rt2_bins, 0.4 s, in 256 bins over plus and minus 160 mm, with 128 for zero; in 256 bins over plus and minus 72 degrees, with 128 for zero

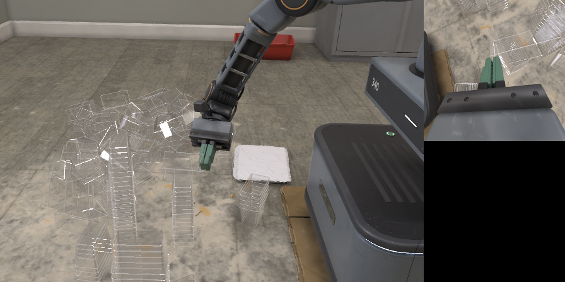R 506 -136 183, 19 79 -59, 97 -22 1, 1. Camera 491 752 681, 0 -90 -44, -100 -1 2

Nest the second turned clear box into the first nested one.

0 128 128 134 128 128 128 255
